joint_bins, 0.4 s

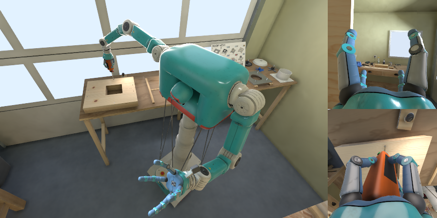R joints 17 107 -78 57 -33 55 17, 159 -824 204, 3 -4 -100, -21 98 -4, 35, tips 0 -24 121, 25 0 120, 0 24 120, -24 0 121. L joints 5 11 3 117 -81 10 -121, 514 283 419, 83 -23 51, -55 -52 65, 126, tips 0 73 123, 73 0 123, 0 -73 123, -73 0 123. Torso joints 616. Base. Camera 610 417 910, -47 -53 -70, -76 64 3

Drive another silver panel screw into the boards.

128 127 128 128 128 127 128 40 128 128 128 128 128 128 128 128 128 128 128 128 128 128 128 128 128 128 128 255 128 128 128 128 128 128 128 128 128 128 128 128 128 128 128 128
